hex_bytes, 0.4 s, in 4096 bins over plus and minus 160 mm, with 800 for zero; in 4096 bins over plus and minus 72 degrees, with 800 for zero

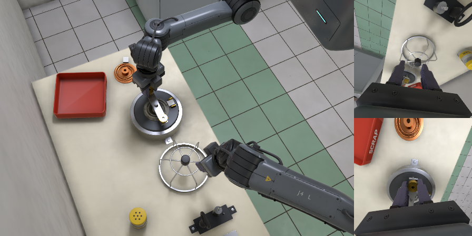R -49 1115 613, 0 100 0, 72 0 69, 25. L 128 1052 348, -22 94 26, -76 0 -65, 43. Base. Camera 1219, 3 91 42, 100 -4 0

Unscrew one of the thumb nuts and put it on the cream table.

8008008008028032B0FFF8008008008008008008B0800800800
